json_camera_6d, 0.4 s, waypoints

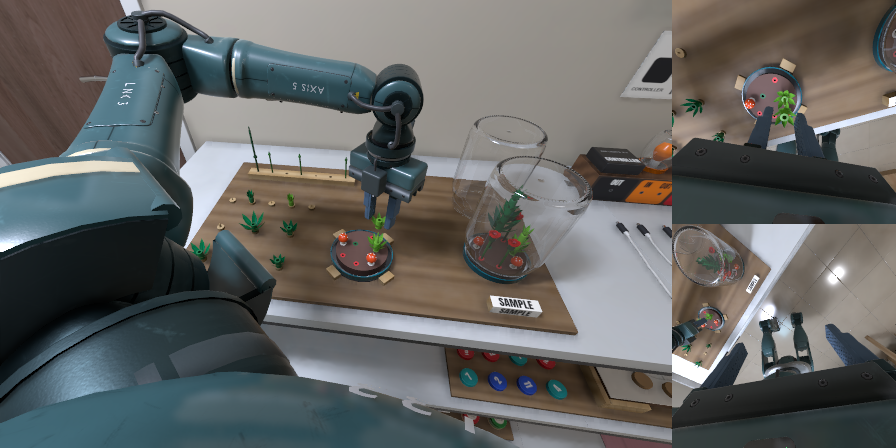R 334 -64 99, 0 72 70, 68 51 -52, 110. L 78 -14 514, 0 72 70, 77 44 -46, 31. Base. Head 47 44. Camera 1296, 0 -72 -70
{"right": {"position": [0.334, -0.064, 0.099], "rotation": [0.729, -0.477, 0.492, 0.685, 0.507, -0.523], "gripper": 0.110}, "left": {"position": [0.078, -0.014, 0.514], "rotation": [0.635, -0.540, 0.552, 0.772, 0.442, -0.456], "gripper": 0.031}, "base": [0.000, 0.000, 0.000], "head": [0.816, 0.770]}

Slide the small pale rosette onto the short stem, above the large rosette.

{"right": {"position": [0.334, -0.064, 0.099], "rotation": [0.729, -0.477, 0.492, 0.685, 0.507, -0.523], "gripper": 0.110}, "left": {"position": [0.079, -0.010, 0.521], "rotation": [0.636, -0.540, 0.552, 0.772, 0.443, -0.456], "gripper": 0.027}, "base": [0.000, 0.000, 0.000], "head": [0.816, 0.770]}
